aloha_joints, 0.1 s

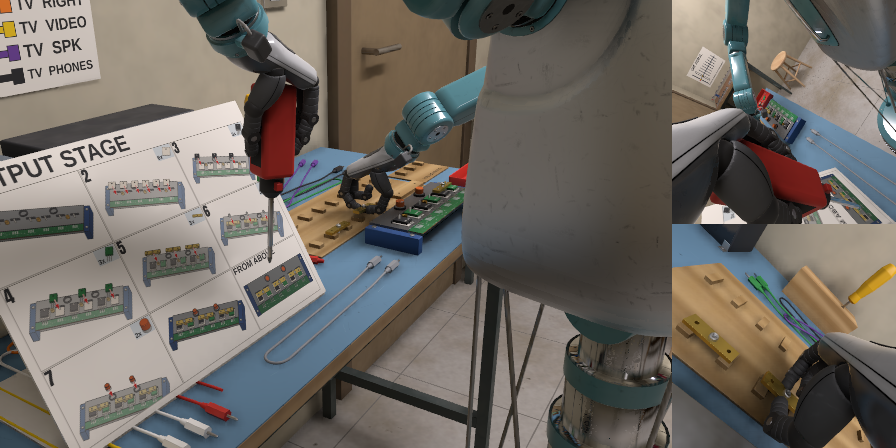R joints 71 17 -102 80 28 -47 71, 537 -17 9, 5 1 -100, 93 37 5, 2, tips 18 34 106, 19 58 107, 7 44 70. L joints 45 111 -49 140 124 -43 -65, 287 303 247, 17 3 -99, -18 98 0, 35, tips 2 -13 123, 22 -61 125, 3 -66 126. Torso joints 344. Base. Camera -370 697 453, 75 -54 -37, -59 -81 -1
[0.789, 1.934, -0.860, 2.443, 2.157, -0.754, -1.131, 0.37, 0.002, -0.013, 0.123, 0.022, -0.061, 0.125, 0.003, -0.066, 0.126, 1.237, 0.295, -1.781, 1.388, 0.481, -0.814, 1.238, 0.02, 0.018, 0.034, 0.106, 0.019, 0.058, 0.107, 0.007, 0.044, 0.070, 0.344, 0.000, 0.000, 0.000]

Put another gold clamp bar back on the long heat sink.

[0.790, 1.936, -0.858, 2.445, 2.158, -0.755, -1.128, 0.21, 0.007, -0.039, 0.119, 0.021, -0.049, 0.120, 0.003, -0.057, 0.122, 1.252, 0.305, -1.775, 1.416, 0.495, -0.833, 1.231, 0.00, 0.018, 0.037, 0.104, 0.020, 0.052, 0.105, 0.007, 0.044, 0.067, 0.344, 0.000, 0.000, 0.000]
